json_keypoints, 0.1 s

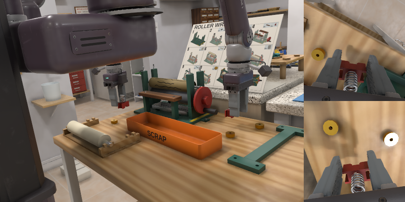R 471 -227 62, -1 1 -100, -99 10 1, 43. L 401 246 66, -1 0 -100, 99 14 -1, 43. Base. Camera -281 -523 324, 73 63 -26, 63 -77 -10
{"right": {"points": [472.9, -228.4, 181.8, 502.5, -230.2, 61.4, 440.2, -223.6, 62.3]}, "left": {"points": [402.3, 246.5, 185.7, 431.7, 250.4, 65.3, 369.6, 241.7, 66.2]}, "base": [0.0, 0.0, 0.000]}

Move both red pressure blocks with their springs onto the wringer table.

{"right": {"points": [471.6, -230.2, 152.3, 497.5, -231.4, 32.2, 444.9, -226.4, 32.4]}, "left": {"points": [400.6, 246.4, 154.1, 426.0, 250.9, 34.0, 373.9, 242.0, 34.3]}}
